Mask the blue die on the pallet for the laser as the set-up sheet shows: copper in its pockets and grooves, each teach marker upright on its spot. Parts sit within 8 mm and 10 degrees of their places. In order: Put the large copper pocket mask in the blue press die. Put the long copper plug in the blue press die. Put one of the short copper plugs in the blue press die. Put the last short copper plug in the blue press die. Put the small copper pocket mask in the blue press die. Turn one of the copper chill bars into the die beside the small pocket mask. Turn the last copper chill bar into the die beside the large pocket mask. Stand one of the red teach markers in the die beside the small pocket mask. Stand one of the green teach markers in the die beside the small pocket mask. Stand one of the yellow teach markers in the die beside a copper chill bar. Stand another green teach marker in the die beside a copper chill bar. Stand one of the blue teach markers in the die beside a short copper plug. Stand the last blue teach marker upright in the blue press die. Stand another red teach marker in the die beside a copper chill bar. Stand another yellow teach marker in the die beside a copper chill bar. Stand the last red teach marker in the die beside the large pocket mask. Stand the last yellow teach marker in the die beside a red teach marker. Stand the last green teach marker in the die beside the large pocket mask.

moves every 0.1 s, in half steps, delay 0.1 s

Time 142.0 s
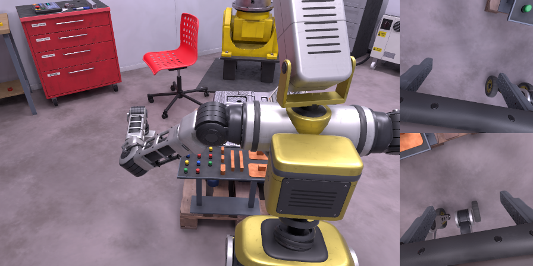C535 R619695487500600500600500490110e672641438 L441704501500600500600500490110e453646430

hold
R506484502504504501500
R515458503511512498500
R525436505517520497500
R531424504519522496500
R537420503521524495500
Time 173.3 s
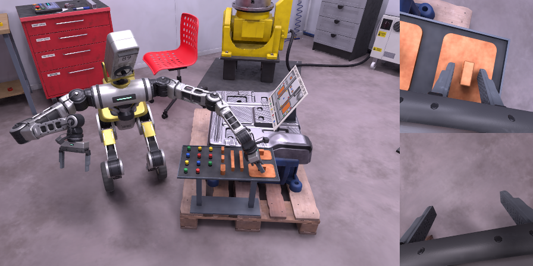C535 R360723506492589456402500518110e296695538 L579750537550587498495501400024e519690601

hold
L500498500
L501484498
L501466498
L501448498498500499500
L500442500
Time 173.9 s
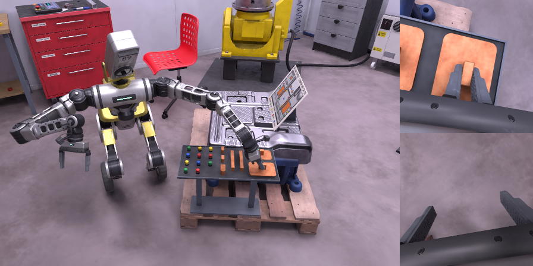C535 R360723506492589456402500518110e296696538 L579746537549587498495501400016e519689601

L498460499
hold
hold
hold
L494486527
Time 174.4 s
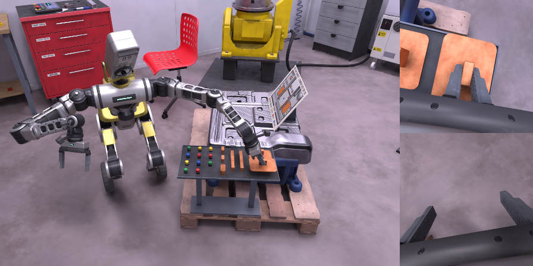C535 R360723506492589456402500518110e296696538 L579741537549587498495500400016e520686603

L488478557e524482575
L486480577
L480490588500502500500
L478496599
L476496605
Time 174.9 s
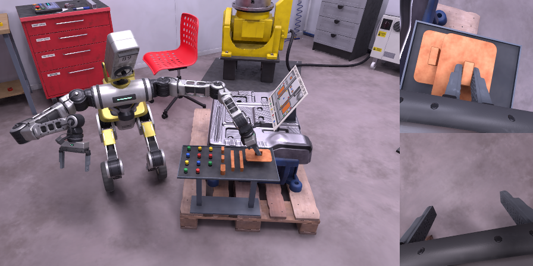C535 R360723506492589456402500518110e296696538 L576738555550587497494500400016e525684622

L477496608
L477496608500502500500
L476496605
L478494606
L478494606e460492601
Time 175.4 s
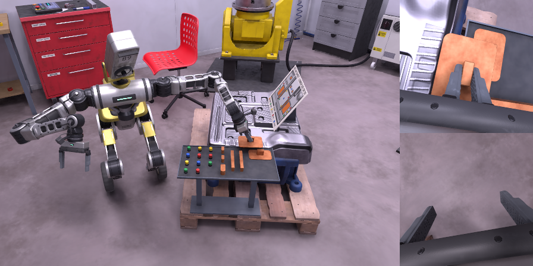C535 R360723506492589456402500518110e296696538 L569738585550587496493500400016e521682652

L477496608e450498597
L476496605500502500500
L476496605
L475496607
L478500603501500498500e423494573
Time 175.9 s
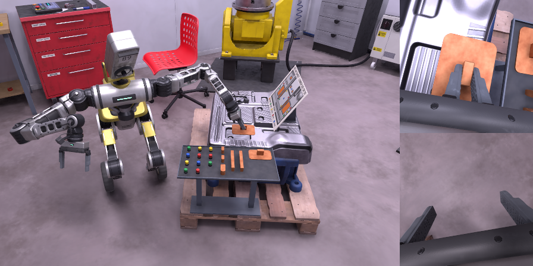C535 R360723506492589456402500518110e296696538 L563738614550587495491500400016e506680678

L482524587e437500554
L486548563e460502531
L493564534500500500500e485506511
L497568512e507514497
L497560501
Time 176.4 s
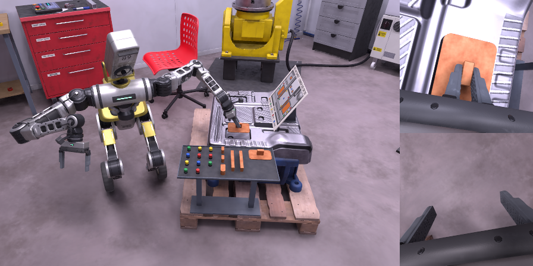C535 R360724506492589456402500518110e296695538 L560751632550587496491500400016e493680691

L498546499
L498536499
L497522501
L500508500
L500498500
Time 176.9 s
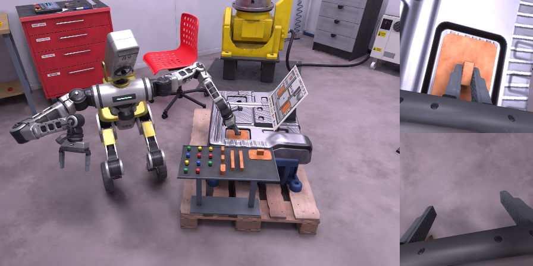C535 R360723506492589456402500518110e296695538 L559762632550587496491500400016e496683688

hold
hold
L499502502500500500516
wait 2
L500500500
L500486500
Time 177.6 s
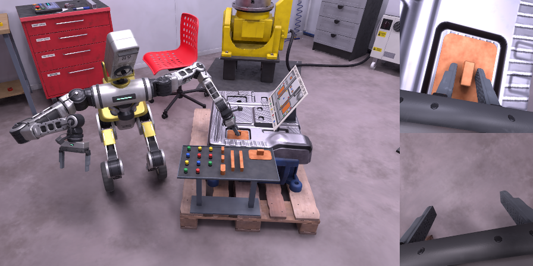C535 R360723506492589456402500518110e296695538 L560762632550586496491500400032e496683688

L500464500
Re501500498 L498438499500500500540e481488514
Re501498498 L499416497500500500540e478486514
L493420478500500500528e491490506
L483440447
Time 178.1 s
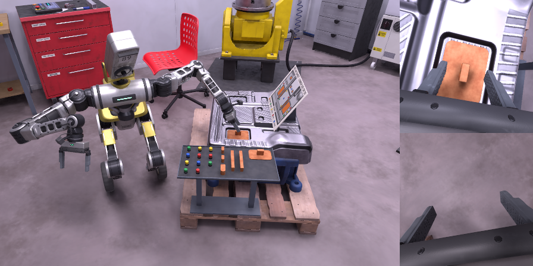C535 R360724506492589456402500518110e296695538 L559749631550586496491500400072e493680690

L475464420
L472484406500498500500
L471496400
L469496401
L469496401499500497500
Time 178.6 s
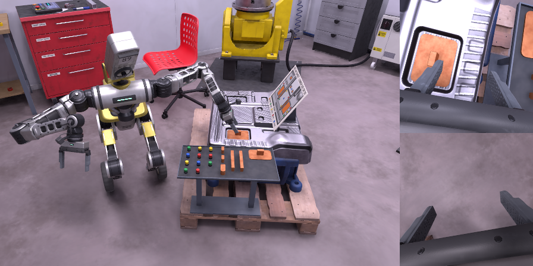C535 R360723506492589456402500518110e296696538 L553740610550586496492500400077e505680680

L469496401
L469496401500498500500
L470496402500498500500
L470498402e539502398
L470496402e531500395
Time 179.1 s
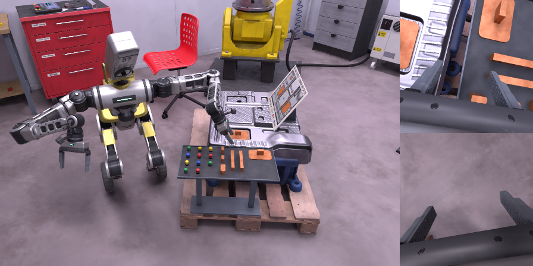C535 R360723506492589456402500518110e296696538 L544739582551586497493500400077e520683656

L469496401498498499500e522502394
L469496401e513502390
L469494401e503498393
L470496402501500498500
L471496405
